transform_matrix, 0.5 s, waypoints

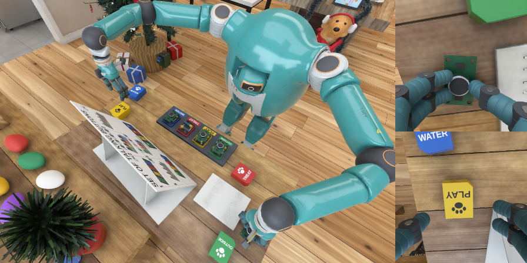R 555 -371 132, 0 1 -100, -14 99 1, 71, tips 0 -45 145, 12 44 146, -12 44 146. L 548 364 18, 0 0 -100, -7 -100 0, 17, tips 0 17 145, 12 -17 146, -12 -17 146. Base. Camera 757 289 711, -43 -39 -82, -70 71 4
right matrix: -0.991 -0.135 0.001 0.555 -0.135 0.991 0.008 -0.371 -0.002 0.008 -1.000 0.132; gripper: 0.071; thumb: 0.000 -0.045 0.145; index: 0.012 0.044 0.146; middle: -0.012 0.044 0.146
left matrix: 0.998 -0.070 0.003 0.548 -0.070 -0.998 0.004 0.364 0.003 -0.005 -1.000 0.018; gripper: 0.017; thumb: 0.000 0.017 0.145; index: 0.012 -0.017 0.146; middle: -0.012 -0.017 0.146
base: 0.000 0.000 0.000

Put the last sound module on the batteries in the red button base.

right matrix: -0.991 -0.135 0.001 0.555 -0.135 0.991 0.008 -0.370 -0.002 0.008 -1.000 0.133; gripper: 0.072
left matrix: 0.998 -0.066 0.001 0.546 -0.066 -0.998 0.003 0.356 0.001 -0.003 -1.000 0.033; gripper: 0.002; thumb: 0.000 0.008 0.141; index: 0.012 -0.010 0.144; middle: -0.012 -0.011 0.144
